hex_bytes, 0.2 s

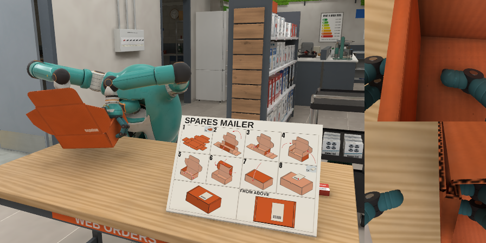R -528 386 1497, 3 100 3, 93 -2 -36, 44, tips 0 -31 130, 12 30 131, -12 30 130. L -295 405 1370, 4 96 -29, -93 14 33, 32, tips 0 24 128, 12 -25 130, -12 -25 130. Base. Camera 501, 0 24 97, 100 1 0

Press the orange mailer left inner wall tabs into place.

8047F6802800800800C1680080080080083B80580084B8208037FC801800800800D458007E97F88008117FD8008147F6800800800
